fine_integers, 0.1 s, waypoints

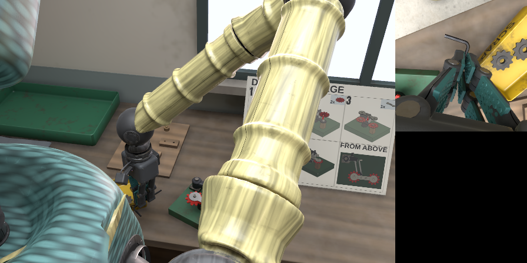R 547 6 79, -1 0 -100, 63 78 0, 4. Camera -182 -251 897, 77 12 -62, 15 -99 -1
54705,641,7898,-10401,-29578,27,350

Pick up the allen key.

56672,719,8192,-7945,-30341,41,4
